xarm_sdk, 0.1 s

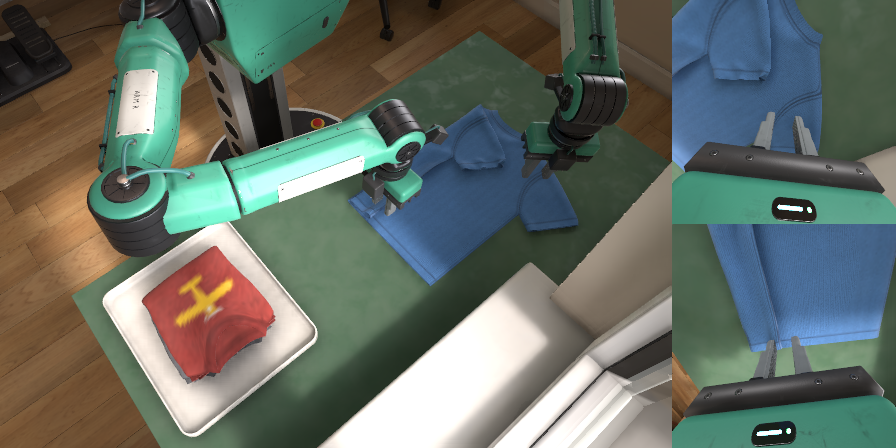R 519 -136 54, -4 1 -100, 100 -5 -4, 23. L 672 113 60, -12 2 -99, 71 70 -7, 27. Base. Camera 834 -524 846, -38 32 -87, 69 72 -3
right.set_servo_cartesian([519.3, -136.3, 54.4, -177.6, -0.5, 86.9])
right.set_gripper_position(175)
left.set_servo_cartesian([672.4, 112.7, 60.4, -175.8, -5.4, 134.3])
left.set_gripper_position(212)
base.move(0.0, 0.0, 0.0)

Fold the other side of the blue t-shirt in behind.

right.set_servo_cartesian([550.0, -139.8, 57.2, -178.8, -0.4, 86.9])
right.set_gripper_position(191)
left.set_servo_cartesian([690.6, 111.1, 60.3, -176.0, -3.6, 125.8])
